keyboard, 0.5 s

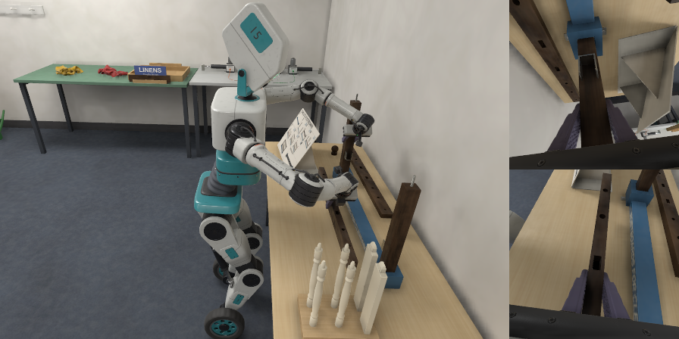R 362 847 1198, 0 82 57, 100 1 -1, 26. L 516 708 1604, 1 67 74, -100 0 1, 45. Base. Camera 958, 1 49 87, 100 -3 0

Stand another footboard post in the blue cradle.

R> x26 L> f12 x10
